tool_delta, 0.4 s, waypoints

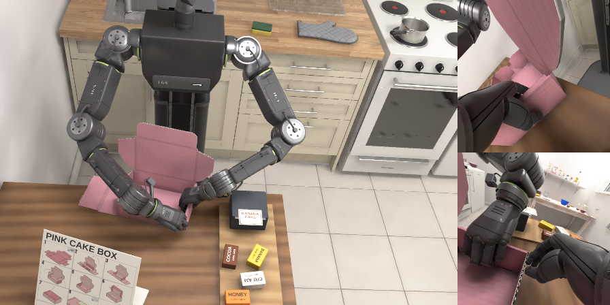R -30 1266 896, 21 93 31, 94 -10 -34, 2, tips 12 32 104, 19 45 105, 5 48 105, -8 34 56, -18 33 50. L 7 1302 989, 0 100 0, 97 0 -24, 3, tips 16 -34 103, 26 -50 104, 3 -50 104, -10 -49 101, -22 -49 91. Base. Camera 2148, 7 72 69, 99 -10 0

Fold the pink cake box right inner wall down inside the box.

R488484473499500505519t500490500i505519501m500509500r500500499l501500499 L497501500500500500497t496469481i491518492m501509495r501504499l500502499 B500500500
